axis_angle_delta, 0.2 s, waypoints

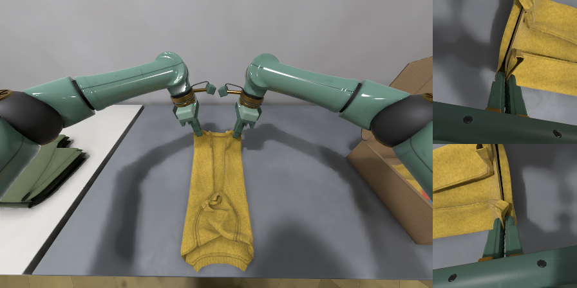R 607 -70 85, -3 23 -97, 100 0 -3, 4. L 612 62 89, -2 -25 -97, -100 -1 2, 4. Base. Head 0 45. Camera 217 0 423, 71 0 -71, 0 -100 0

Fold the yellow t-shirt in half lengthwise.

right position: -2.6 0.1 2.6; rotation: 0.00 -1.00 0.00 2.2; gripper: 0.0
left position: -2.6 0.1 2.7; rotation: 0.00 -0.99 -0.12 2.2; gripper: 0.4
head: 0.8 -0.3
